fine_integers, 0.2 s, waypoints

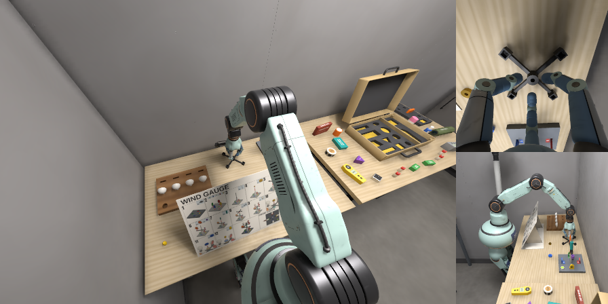R 569 8 48, -1 0 -100, 85 -52 0, 37, tips 0 -26 146, 23 14 146, -23 13 147. Base. Camera 43 189 771, 60 -17 -78, -27 -96 0
56935,838,4810,27409,15352,-111,3705,0,-2642,14617,2297,1360,14622,-2303,1304,14655,0,0,0

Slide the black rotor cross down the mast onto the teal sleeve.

56949,522,3410,27476,15233,-111,3713,0,-2587,14611,2228,1324,14609,-2309,1316,14650,-15,-3,1
